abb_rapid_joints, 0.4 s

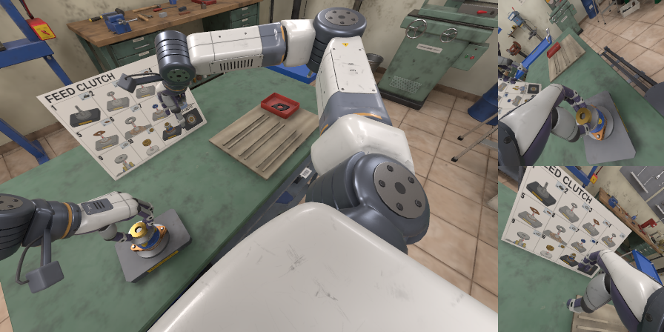R joints 109 58 -105 111 65 -71 69, 578 -268 193, 0 0 -100, 98 -19 0, 69, tips 15 5 124, 24 89 126, 6 89 125, -10 40 66, -22 39 60. L joints 132 11 -147 119 24 13 80, 399 -6 112, 0 0 -100, 1 100 0, 29, tips 14 -25 124, 23 -68 125, 6 -68 125, -10 -43 56, -22 -42 51. Torso joints 704. Base. Camera 99 -57 549, 41 -47 -78, -75 -66 0
T_ROB_R: MoveAbsJ [108.7,57.9,-105.5,111.3,64.8,-71.2,69.4], vmax, fine, tool0;
T_ROB_R: g_MoveTo 68.8;
T_ROB_R: Set_thumb [15.1,4.9,124.5];
T_ROB_R: Set_index [23.6,88.6,125.5];
T_ROB_R: Set_middle [5.9,88.8,125.4];
T_ROB_R: Set_ring [-10.0,40.5,66.1];
T_ROB_R: Set_little [-21.5,38.7,59.8];
T_ROB_L: MoveAbsJ [132.4,10.7,-147.1,119.0,24.4,12.6,80.1], vmax, fine, tool0;
T_ROB_L: g_MoveTo 28.5;
T_ROB_L: Set_thumb [14.5,-24.6,124.3];
T_ROB_L: Set_index [23.5,-68.0,125.3];
T_ROB_L: Set_middle [6.0,-68.1,125.0];
T_ROB_L: Set_ring [-10.0,-43.3,55.6];
T_ROB_L: Set_little [-21.9,-42.0,51.1];
Set_torso [703.6];
Set_base [0.0,0.0,0.0];

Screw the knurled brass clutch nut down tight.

T_ROB_R: MoveAbsJ [108.7,58.1,-105.4,111.4,64.8,-71.2,69.3], vmax, fine, tool0;
T_ROB_R: g_MoveTo 69.3;
T_ROB_R: Set_thumb [15.1,4.2,124.5];
T_ROB_R: Set_index [23.6,89.5,125.5];
T_ROB_R: Set_middle [5.9,89.7,125.4];
T_ROB_R: Set_ring [-10.0,40.5,66.2];
T_ROB_R: Set_little [-21.0,38.7,59.3];
T_ROB_L: MoveAbsJ [122.3,11.6,-137.5,103.5,-8.1,43.5,79.2], vmax, fine, tool0;
T_ROB_L: g_MoveTo 13.6;
T_ROB_L: Set_thumb [14.4,-42.2,119.4];
T_ROB_L: Set_index [22.8,-61.3,123.3];
T_ROB_L: Set_middle [5.7,-60.7,122.4];
T_ROB_L: Set_ring [-10.1,-43.5,55.3];
T_ROB_L: Set_little [-21.4,-41.6,51.0];
Set_base [0.0,0.1,0.0];
